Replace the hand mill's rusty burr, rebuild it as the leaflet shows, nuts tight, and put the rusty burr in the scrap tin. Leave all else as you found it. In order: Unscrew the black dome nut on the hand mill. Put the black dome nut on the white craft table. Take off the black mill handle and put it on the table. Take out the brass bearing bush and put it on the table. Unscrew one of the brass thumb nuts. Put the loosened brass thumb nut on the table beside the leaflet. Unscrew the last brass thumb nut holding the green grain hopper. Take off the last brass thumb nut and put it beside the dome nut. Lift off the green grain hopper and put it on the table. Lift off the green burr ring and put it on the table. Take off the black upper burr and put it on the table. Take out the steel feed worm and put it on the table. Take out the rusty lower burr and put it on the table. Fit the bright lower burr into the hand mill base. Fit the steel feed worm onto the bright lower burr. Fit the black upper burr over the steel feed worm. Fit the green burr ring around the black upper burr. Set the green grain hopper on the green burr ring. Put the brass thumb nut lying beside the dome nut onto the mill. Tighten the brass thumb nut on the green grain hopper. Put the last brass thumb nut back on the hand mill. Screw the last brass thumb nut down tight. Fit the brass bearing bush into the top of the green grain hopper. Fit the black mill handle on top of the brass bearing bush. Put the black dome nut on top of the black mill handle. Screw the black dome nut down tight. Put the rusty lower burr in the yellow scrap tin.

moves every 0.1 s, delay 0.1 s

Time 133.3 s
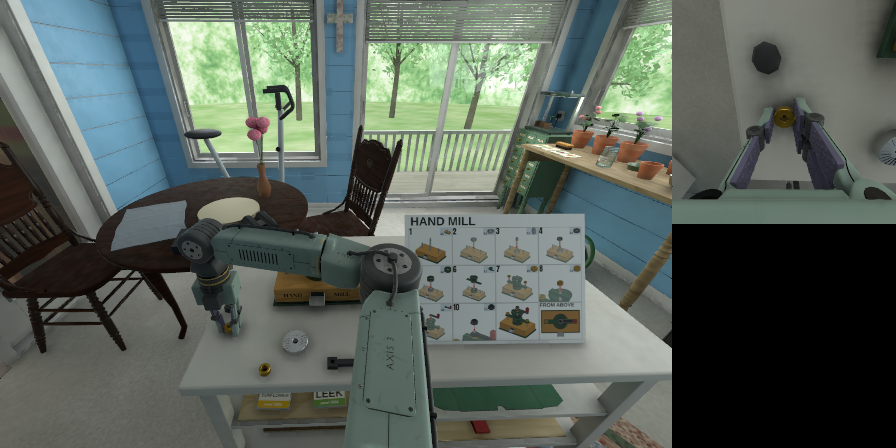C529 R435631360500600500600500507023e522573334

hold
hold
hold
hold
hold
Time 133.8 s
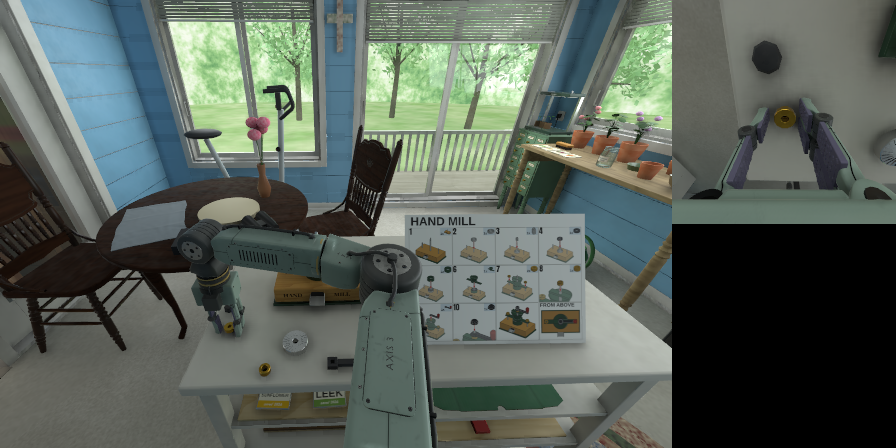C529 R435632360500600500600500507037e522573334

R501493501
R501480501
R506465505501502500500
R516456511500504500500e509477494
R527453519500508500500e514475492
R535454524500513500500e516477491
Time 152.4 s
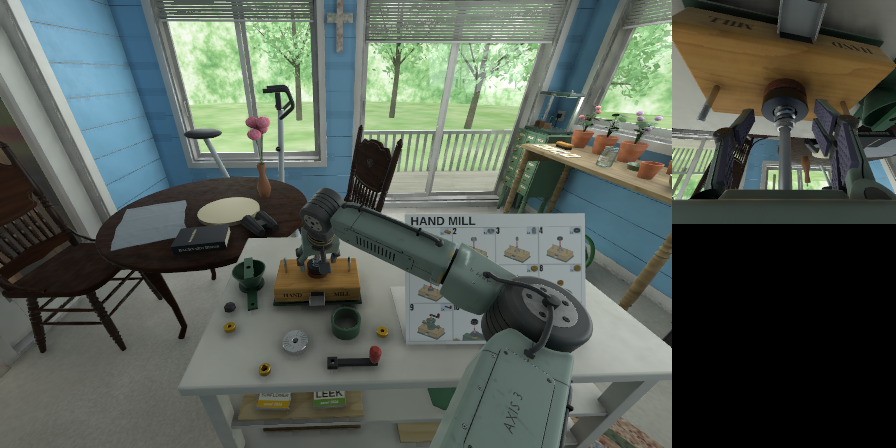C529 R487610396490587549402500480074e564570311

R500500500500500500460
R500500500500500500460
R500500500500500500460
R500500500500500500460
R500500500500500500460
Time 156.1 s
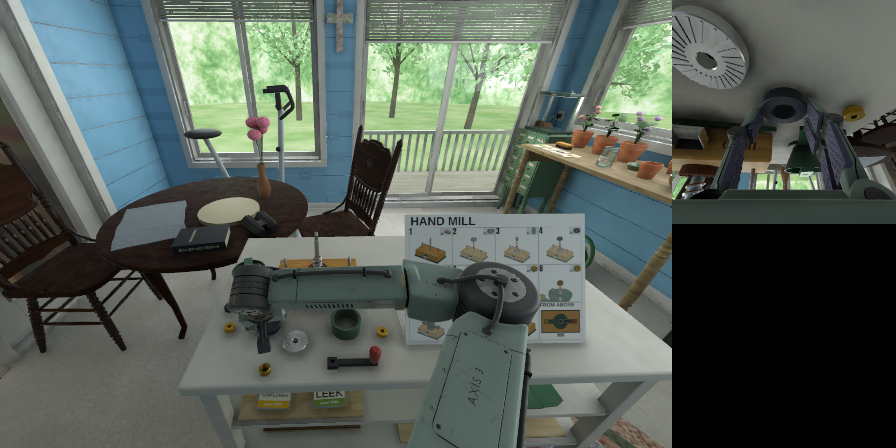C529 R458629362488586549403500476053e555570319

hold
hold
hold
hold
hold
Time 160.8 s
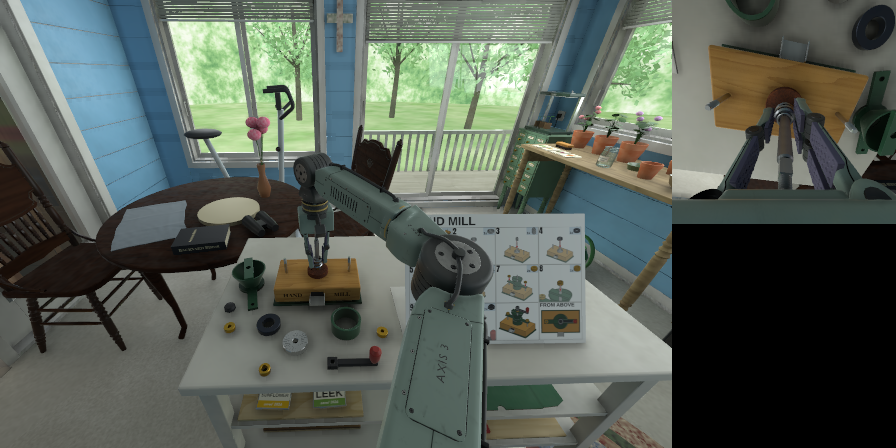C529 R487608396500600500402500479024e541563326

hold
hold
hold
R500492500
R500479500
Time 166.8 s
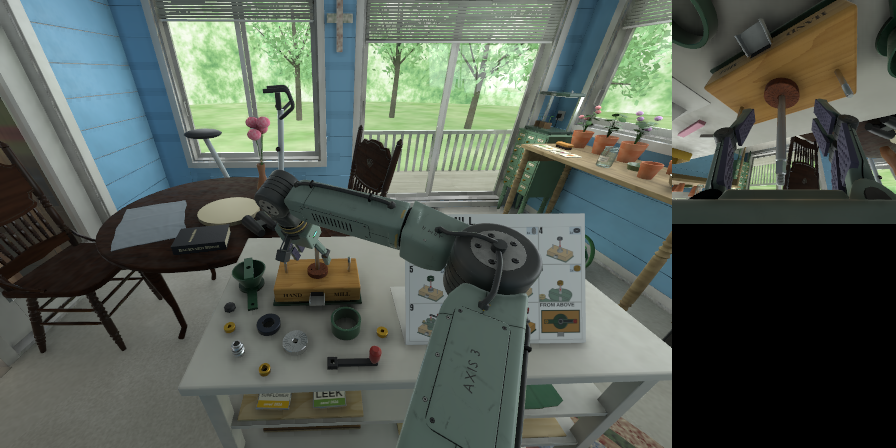C529 R485604394520588542410499544074e549554318

R504507506
hold
hold
hold
R500500500500501500500
hold
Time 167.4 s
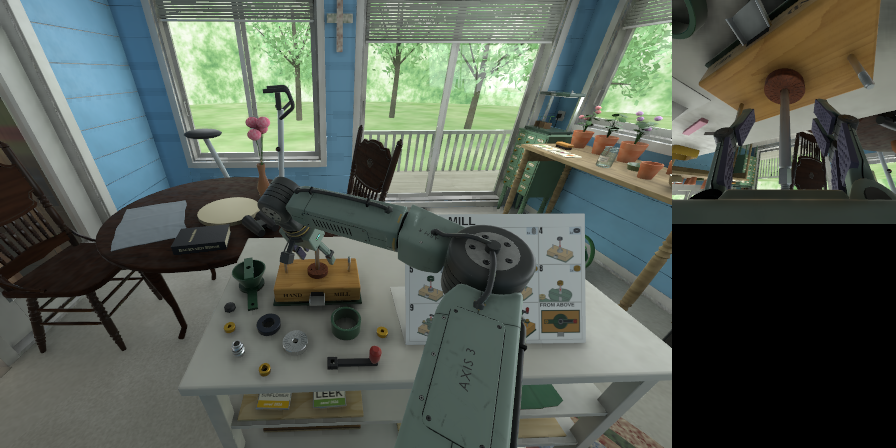C529 R487606396523587544412500547074e548555319

hold
R499508500
R499515500
R499517499500499500500
R499514499
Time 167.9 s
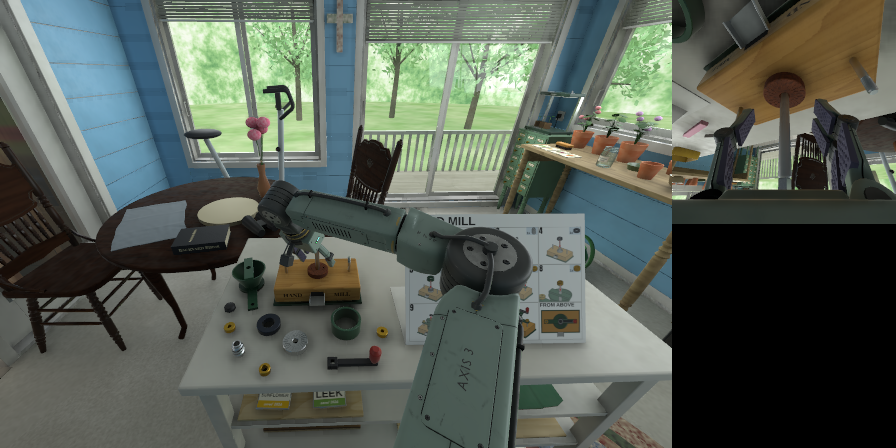C529 R487609396524587544412500547074e548557320

R500511500e500502501
R500510500
R500505500
hold
hold
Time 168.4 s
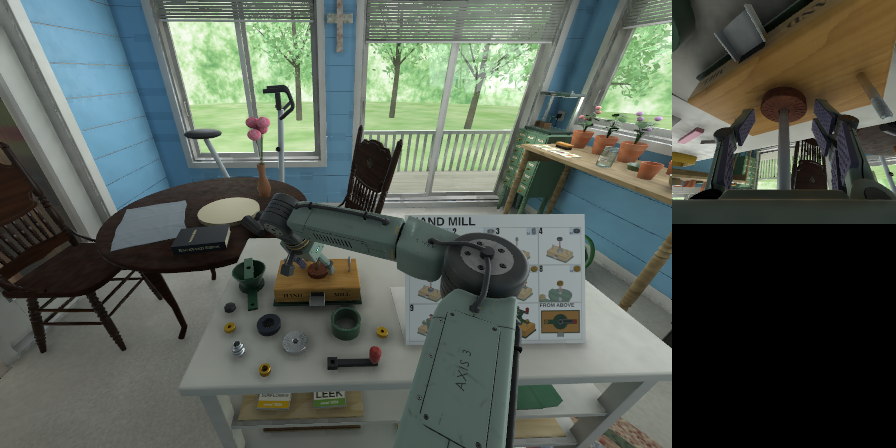C529 R487615396523587544412500547074e549559320

R500500500500500500460
R500500500500500500460
R500500500500500500460
R500500500500500500460
R500500500500500500460
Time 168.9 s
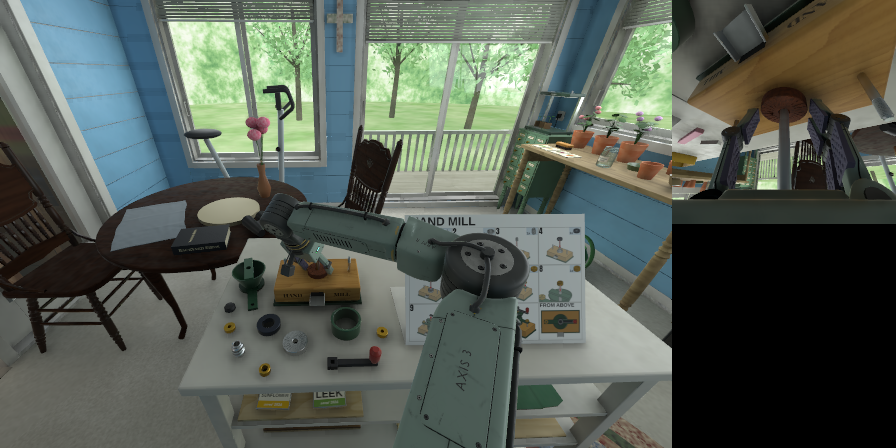C529 R487615396523587544412500547063e549559320

R500500500500500500460
R500500500500500500490
R500500500500500500490
R500500500500500500490
hold
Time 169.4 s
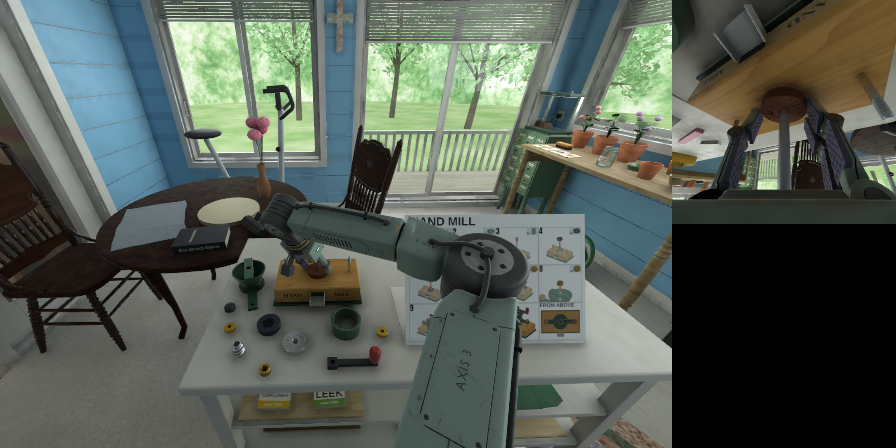C529 R487615396523587544412500547054e549559320

R500498500
R500487500
R500473500
R500461500e496482496
R500455500e494478495
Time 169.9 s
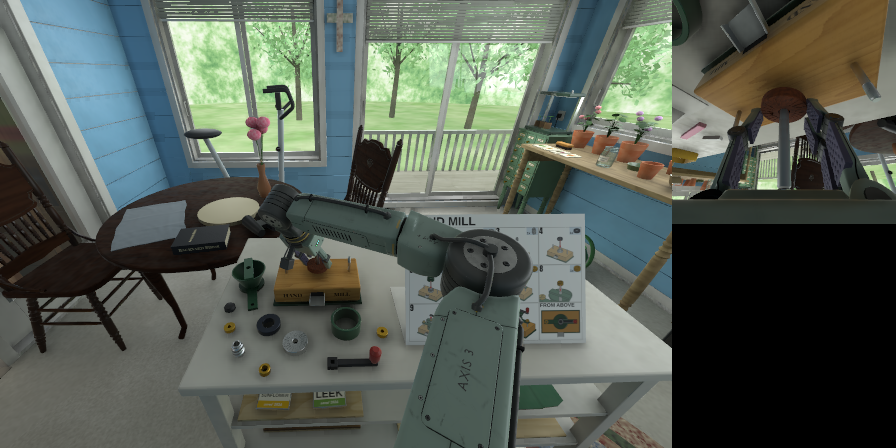C529 R487608396523587544412500547054e548557320

R500453500e494478494
R500454500e493480495
R500454500e493485497
R499454500e491492502
R496464504e488496505
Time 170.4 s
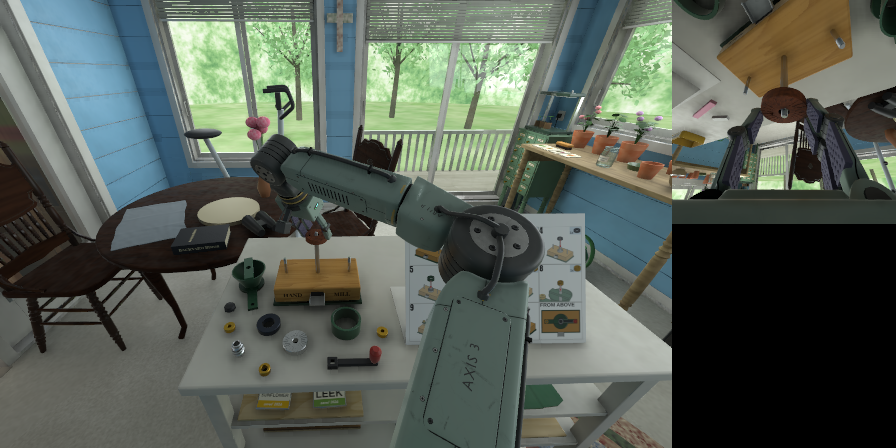C529 R487584396523587544412500547054e545547317

R492476511501501499500
R485496521
R478514530500501500500
R474531536500501500500
R474539536501501500500
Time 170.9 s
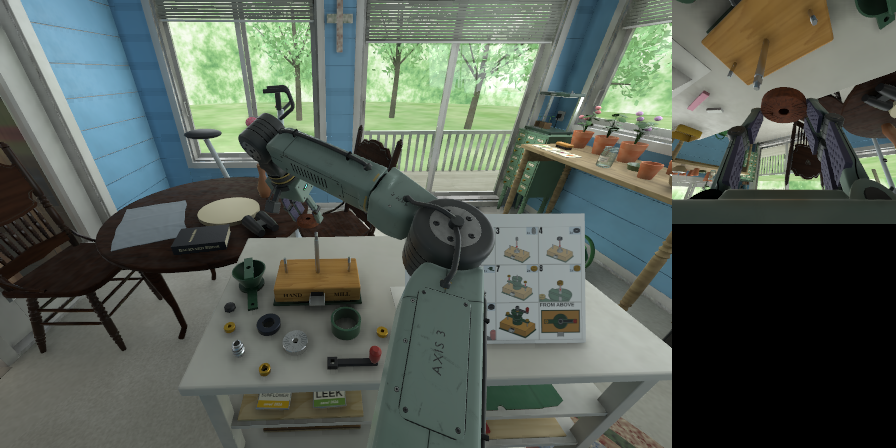C529 R480580406524587543412500548054e535548323

R475543534501501500500e469524518
R476546533501501500500e468524516
R477548532501501500500e466525515
R478550530501501500500e467528512
R480551527e468529510
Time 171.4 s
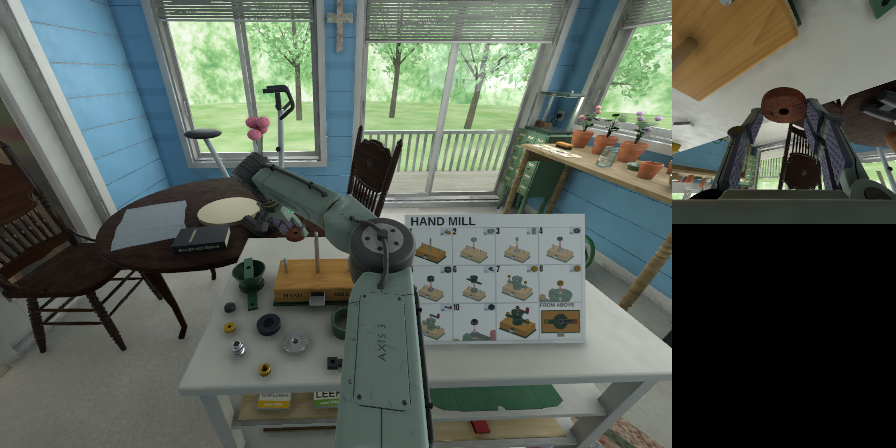C529 R468603423525587542414501550054e517560332

R482552524501501500500e468530508
R487546517e477525505
R492539510
R497528504
R500517501501500501500
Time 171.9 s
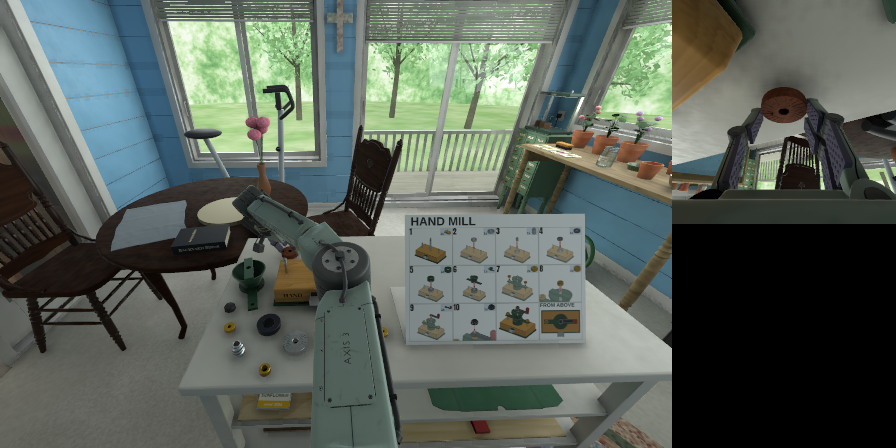C529 R461627432526587542414501552054e503573336

hold
hold
hold
hold
R499500499
hold
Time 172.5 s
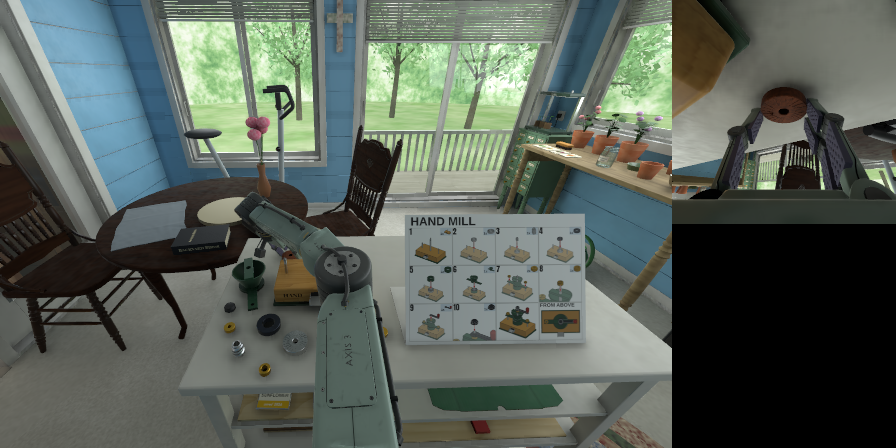C529 R461629432525587543414499552053e504576336

hold
R500500500500500500520
hold
hold
hold
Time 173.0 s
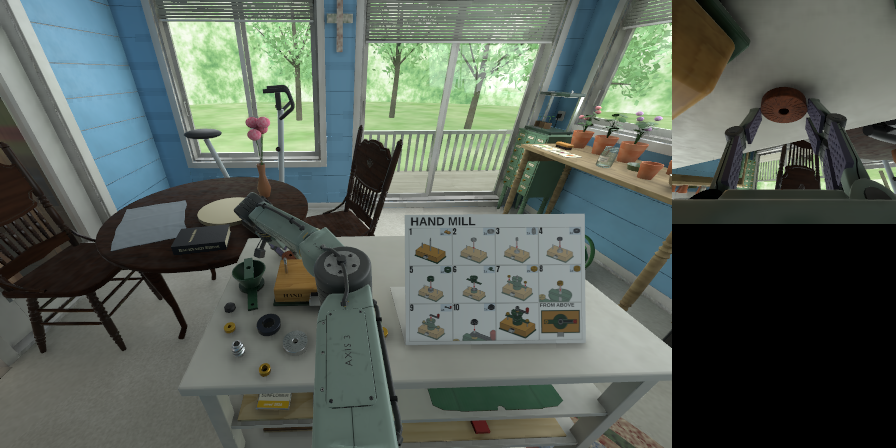C529 R461629432526587543414500552061e503576336

hold
hold
R500495500
R500484500
R501474494500496500500
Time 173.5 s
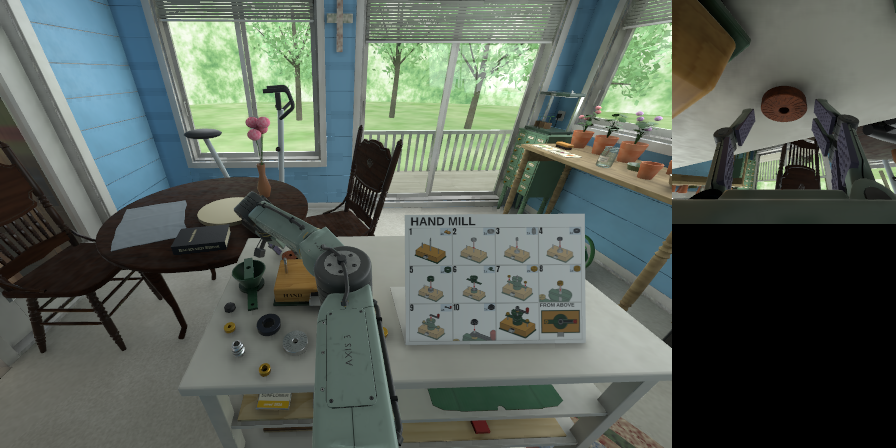C529 R461628432526587543414500552074e503576336

R503470484500488500500
R507473470500480500500e556479491
R510478456500475500500e570480484
R511484446499473500500e570485479
R511488440499471500500e569491474
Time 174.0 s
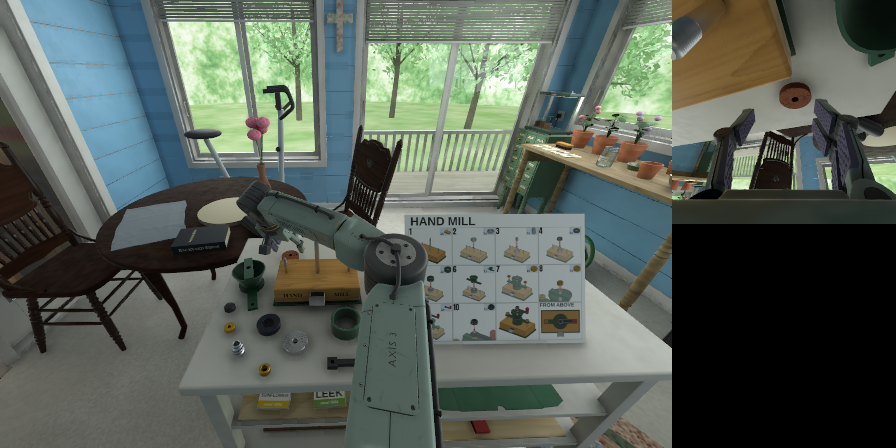C529 R463615418512586550403499525074e523567333

R512491439499470500500e564496470
R512495438499470500500e559500467
R512497439498471500500
R512499438498471500500
R512502437499470500500e546514462
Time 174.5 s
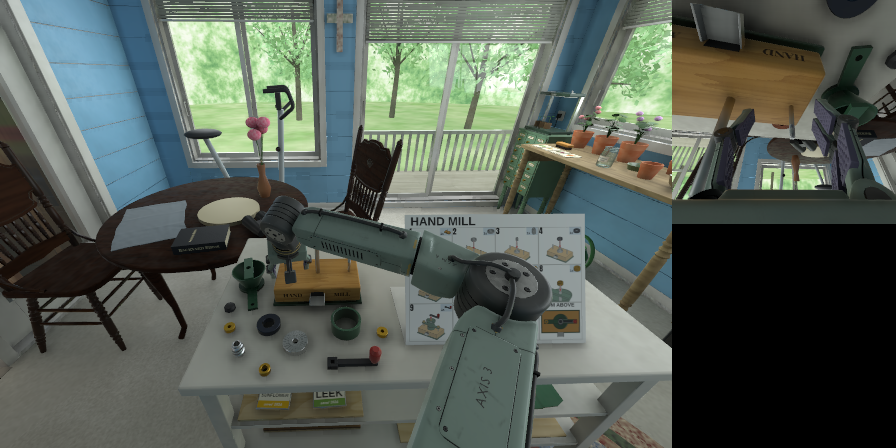C529 R469611387487586549404500473074e555565317

R511505439499470500500e542517461
R511509439499470500500e538520460
R511514442499471500500
R509518451499475500500
R506521466499480500500
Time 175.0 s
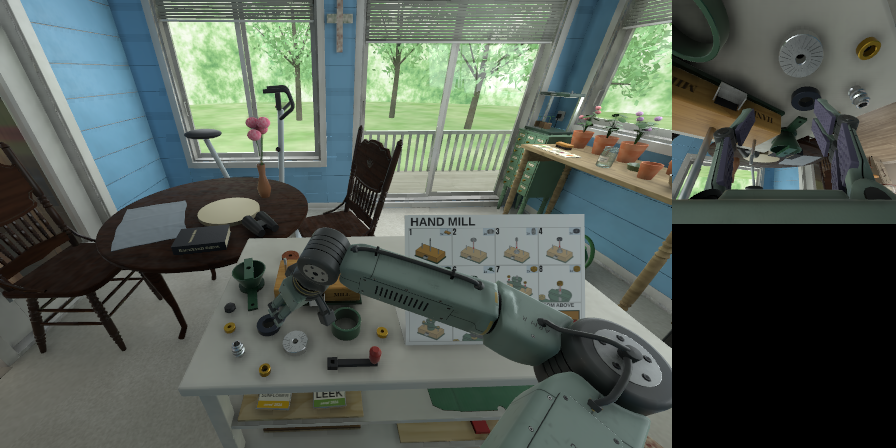C529 R475616357465586537429501430074e576575298

R502518482499487500500
R501511493
R500504498499498500500
hold
hold
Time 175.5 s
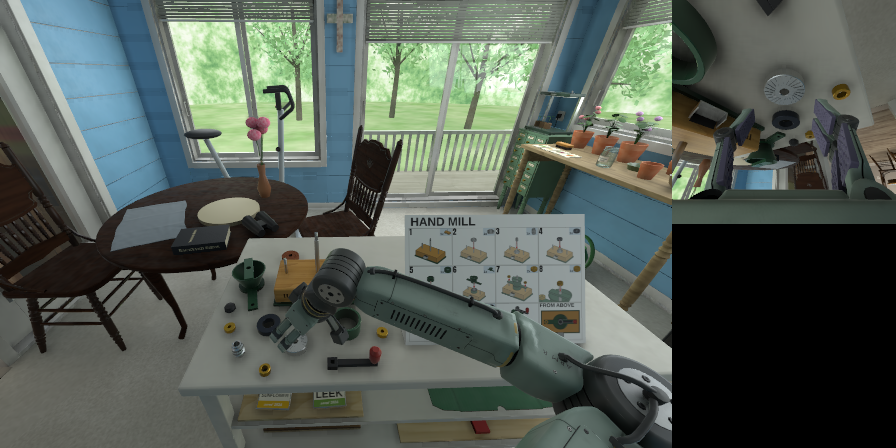C529 R477621350460586530441500420074e581583291

hold
R501507500
R502514499e501503499
R501517499
R501514500500500500500
R500511500
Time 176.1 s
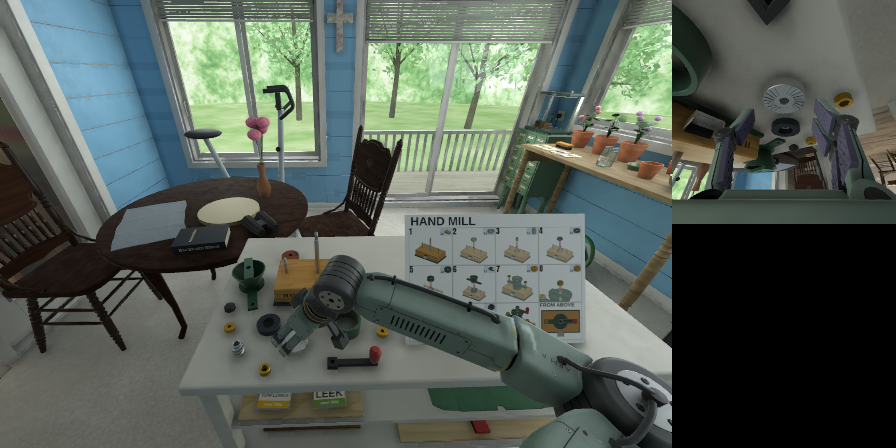C529 R477626350460586530440500420074e581584290

R500508500
R500505500
hold
R500500500
hold
R500500500500500500460
R500500500500500500460
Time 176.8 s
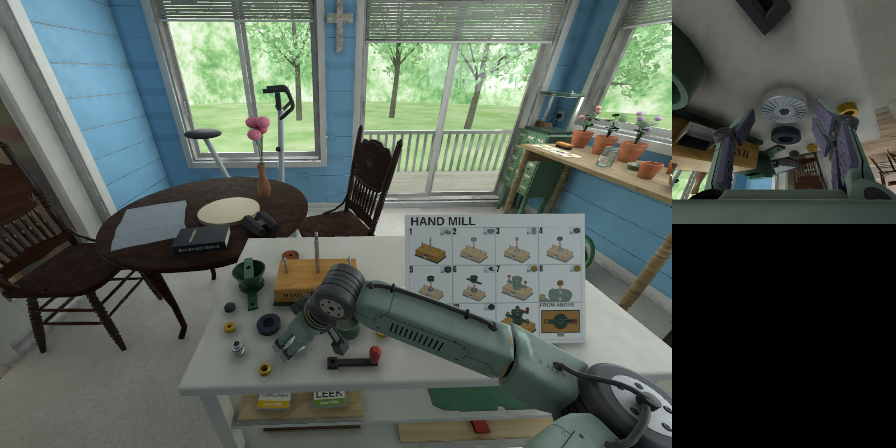C529 R477629350460587530441500420074e581586290

R500500500500500500460
R500500500500500500460
R500500500500500500460
R500500500500500500490
R500500500500500500490
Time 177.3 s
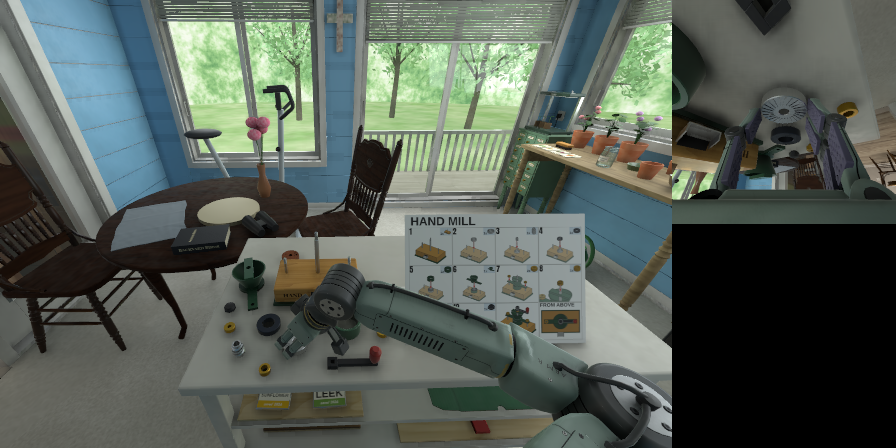C529 R477629350460587530441500420057e581586290

R500500500500500500490
hold
hold
R500498500
R500489501
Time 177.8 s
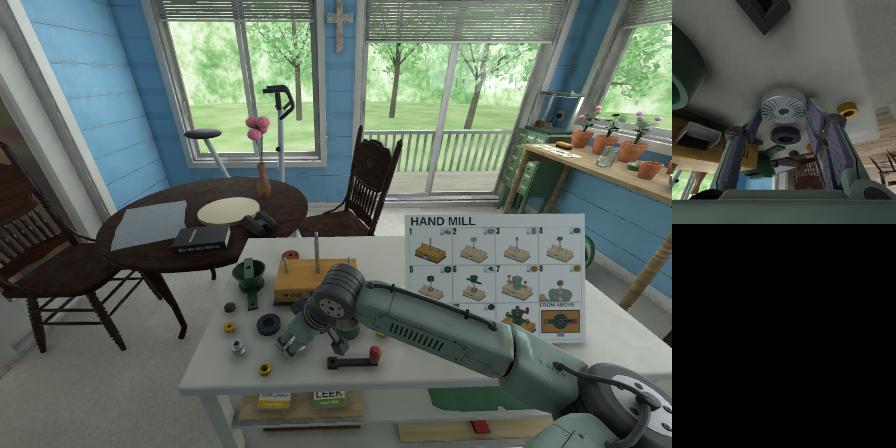C529 R477629350460587530441500420057e581586290

R501476504
R503463513500501500500
R505455523500503500500e494475510
R506453530500505500500e490470513
R507453533500506500500e489474514
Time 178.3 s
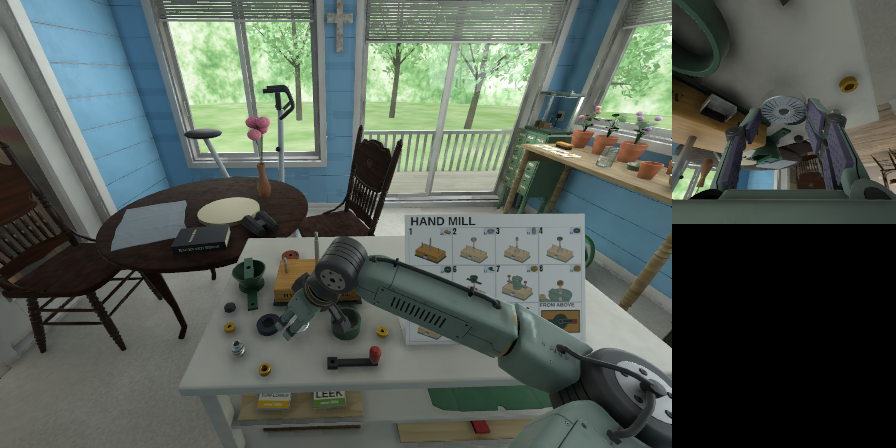C529 R478616355460587530439500421057e580580293

R507454534501508500500e487474514
R507455535501510500500e487473513
R508456537501512500500e484470513
R509457539501514500500e482470513
R509459540501516500500e480470513
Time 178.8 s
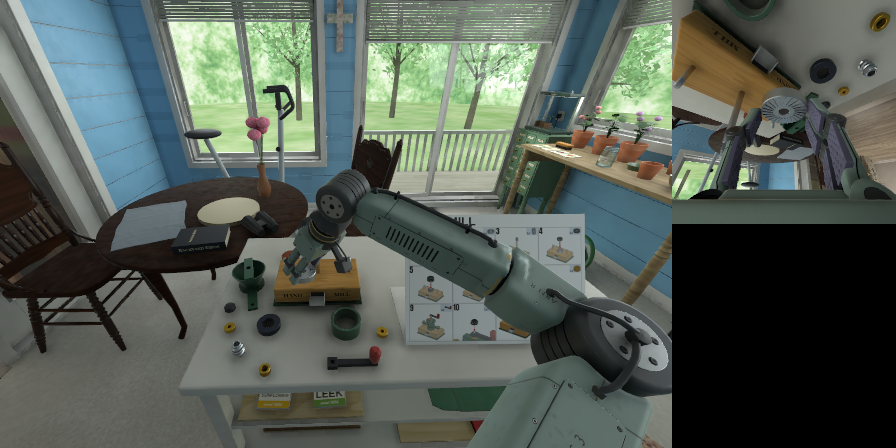C529 R482593373466587536428500431057e573565300

R509461541501518500500e478471514
R509469540501518500500e478475513
R508479536501516500500e480481512
R506495526501513500500
R504506515501510500500
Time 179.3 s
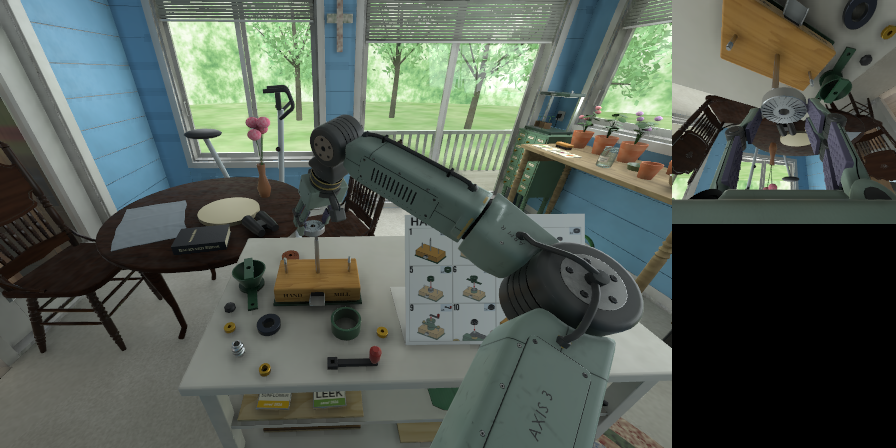C529 R486576392477587544411500454057e562552307

R503509506
R501504501
hold
hold
hold
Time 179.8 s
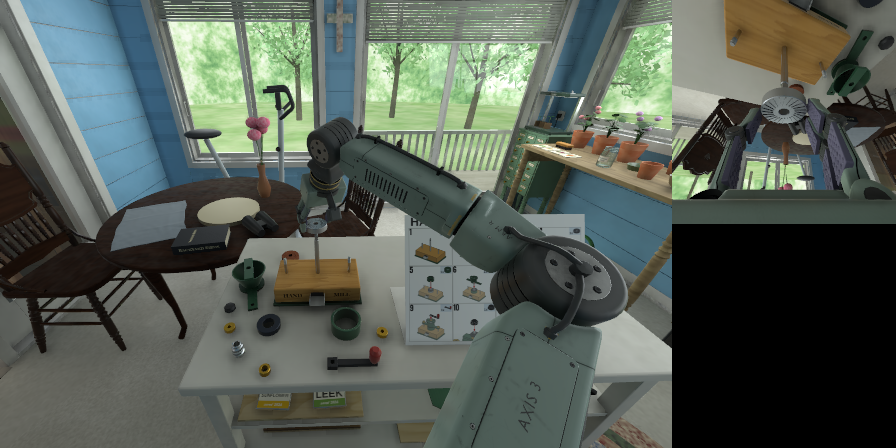C529 R487578396481587546407500462057e561552308

R500511499
R500523499
R500533499e508514498
R501534500e507513498
R500535499e507515499
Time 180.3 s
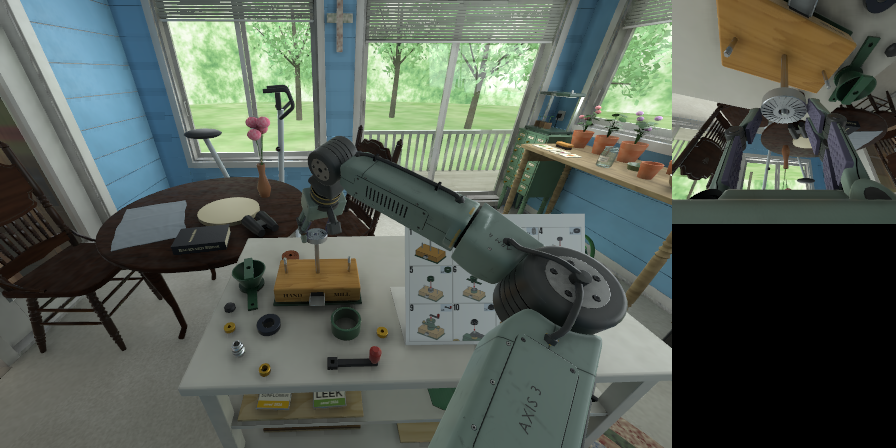C529 R487586396481587546407500462057e563556308

R500535500e506515500
R500535500
R501535500500501500500
R500533500
R500530500
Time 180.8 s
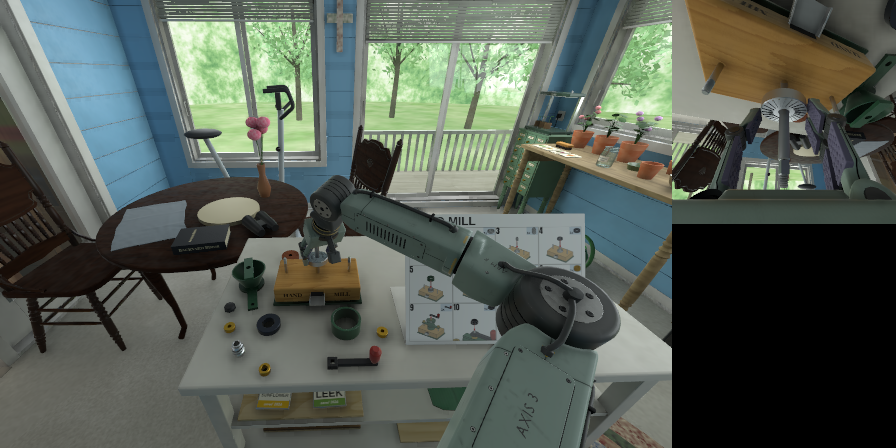C529 R487606396482586547407500463057e566563308

R500521500e502508500
R500514500
R500505500
R500502500
hold
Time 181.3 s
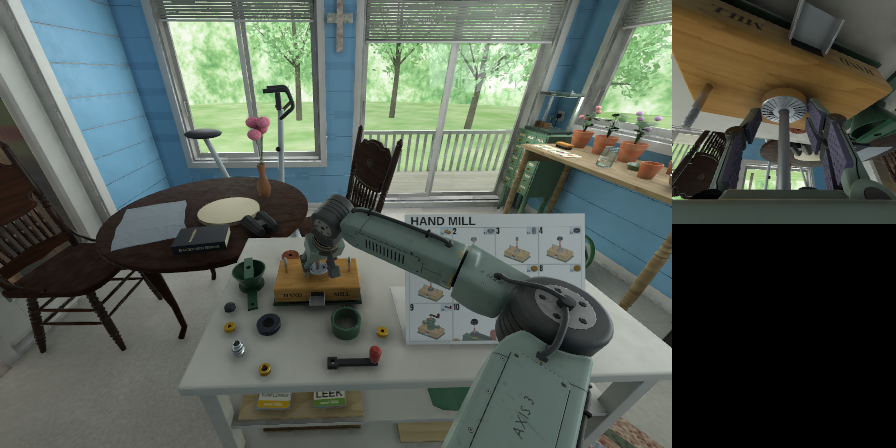C529 R487614396482586547407500463057e566568308

hold
R500501500500500500517
hold
hold
hold
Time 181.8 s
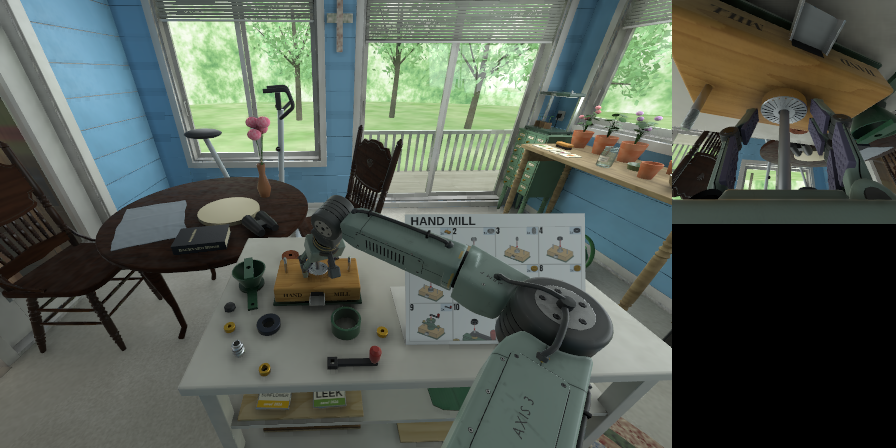C529 R487614396481586547407500463069e567568308

hold
hold
R500498500
R500490499
R500481496499500499500
R500479482496501498500
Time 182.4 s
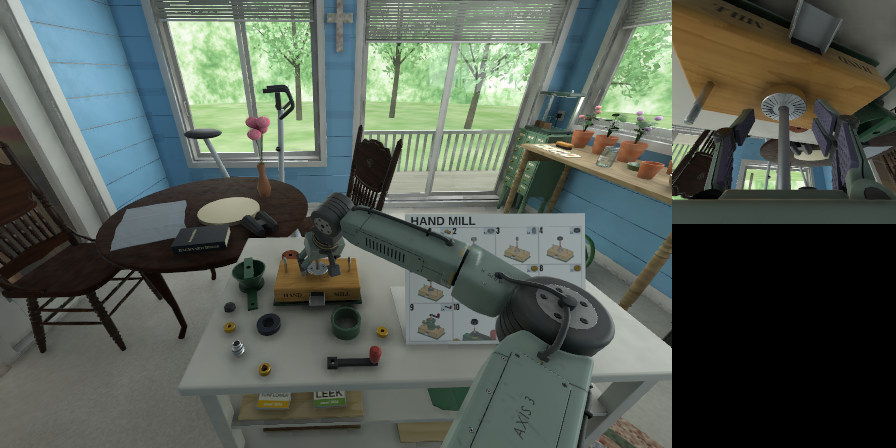C529 R487612396481586547407500463074e566568308

R499482465493502497500e503480491
R496488450490503497500e503478489
R491493443489503496500e501479491
R483499442488503496500e496481497
R476502444488503496500e489482504
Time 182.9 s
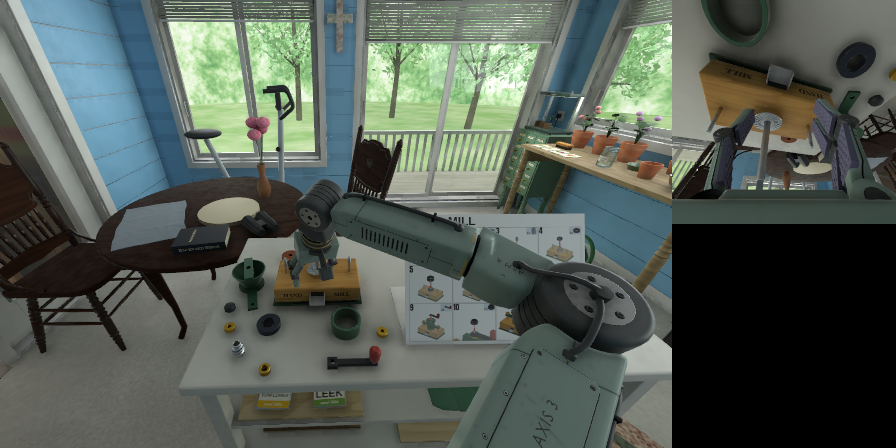C529 R485605374488593535406500467074e567559304

R468505448488504496500e480484513
R460507452487504496500e472490523
R453510461487503496500e462505536
R449513469488503497500e456510539
R447516476488503497500e451508537
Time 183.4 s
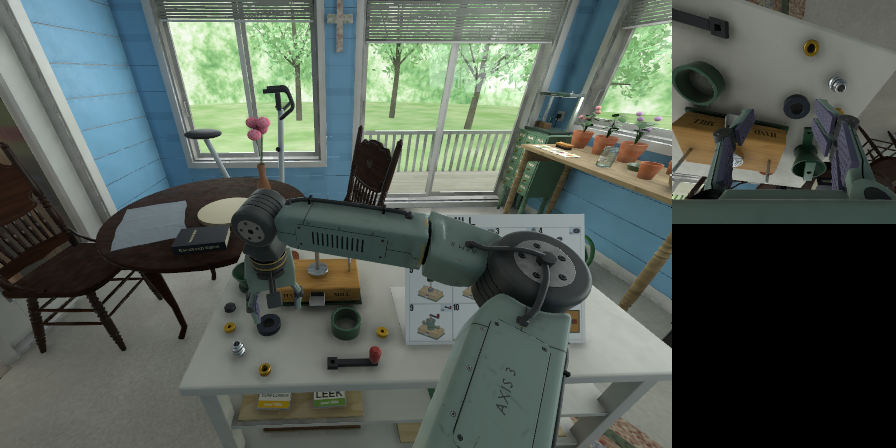C529 R465608351496599516404501472074e556553312

R450517483489503497500e451505531
R462518489491502498500e462506522
R476518494494501499500
R489512497497501500500
hold
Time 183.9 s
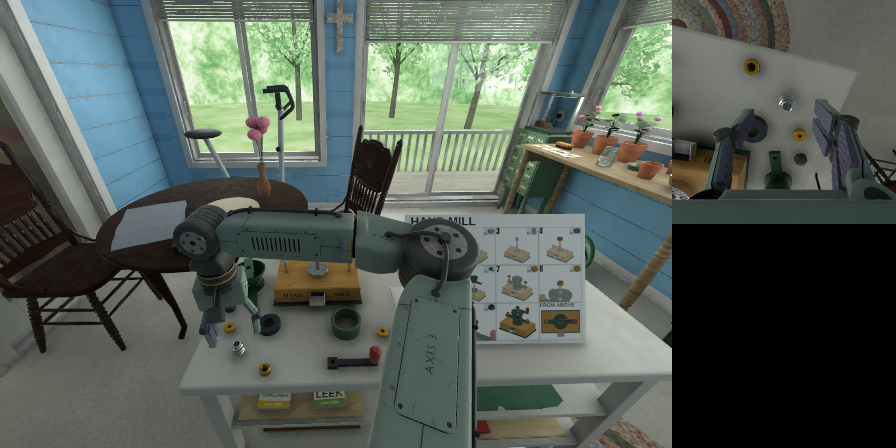C529 R446617344501600500403501476074e535557326

hold
hold
hold
R500504501500500500466
R500509501
